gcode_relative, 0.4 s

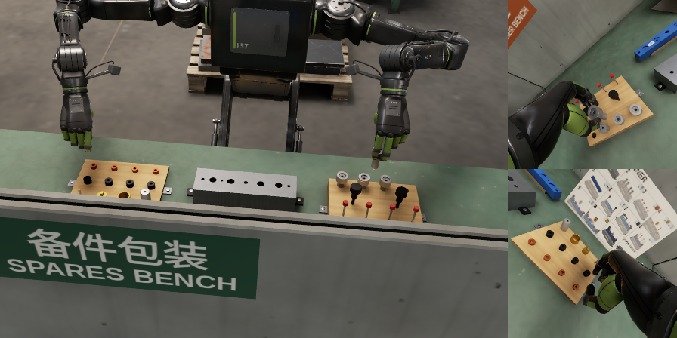R 453 -409 892, 0 0 -100, 96 27 0, 12, tips 17 28 106, 18 66 108, 6 43 74, -10 40 66, -22 39 60. L 468 324 970, 0 0 -100, -100 -1 0, 22, tips 15 -28 124, 24 -65 125, 6 -65 125, -10 -41 57, -21 -41 51. Base. Camera 1545 74 1869, -73 -3 -68, -8 100 4

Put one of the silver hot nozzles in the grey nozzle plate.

T1 G91 G1 X0.3 Y-0.2 Z-0.3
T2 G91 G1 X9.2 Y-95.9 Z0.3 A-0.3 B0.4 C-0.5 S6.8
